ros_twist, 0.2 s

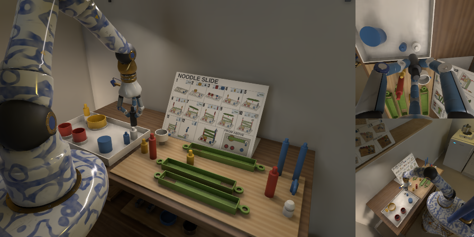R 515 115 145, 10 6 -99, 84 -54 5, 22, tips 0 -19 145, 16 9 145, -17 9 145. Base. Camera -151 -484 554, 78 45 -44, 50 -87 0

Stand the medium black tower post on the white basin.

twist: {linear: {x: -0.004, y: 0.058, z: -0.046}, angular: {x: -0.02, y: -0.01, z: 0.12}}
gripper: {position: 0.008}
thumb: {thumb_x: 0.000, thumb_y: 0.000, thumb_z: 0.000}
index: {index_x: 0.000, index_y: 0.000, index_z: 0.000}
middle: {middle_x: 0.000, middle_y: 0.000, middle_z: 0.000}
cmd_vel: {linear: {x: 0.000, y: 0.000}, angular: {z: 0.00}}
